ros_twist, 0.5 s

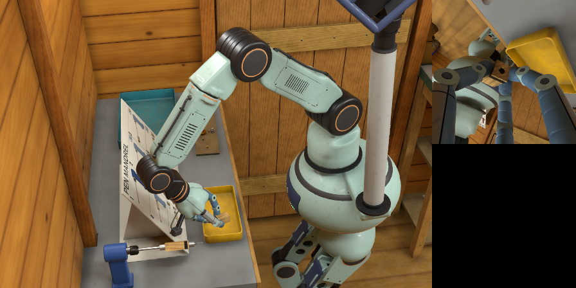R 333 180 134, -56 -13 -82, 39 -91 -12, 13, tips 0 -24 147, 7 8 147, -7 7 147. Base. Camera 406 1198 1219, -6 -77 -63, -99 10 -3

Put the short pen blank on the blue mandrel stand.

twist: {linear: {x: 0.005, y: 0.099, z: 0.015}, angular: {x: -0.23, y: -0.01, z: -0.69}}
gripper: {position: 0.000}
thumb: {thumb_x: 0.000, thumb_y: 0.000, thumb_z: 0.000}
index: {index_x: 0.000, index_y: 0.000, index_z: 0.000}
middle: {middle_x: 0.000, middle_y: 0.000, middle_z: 0.000}
cmd_vel: {linear: {x: 0.000, y: 0.000}, angular: {z: 0.000}}
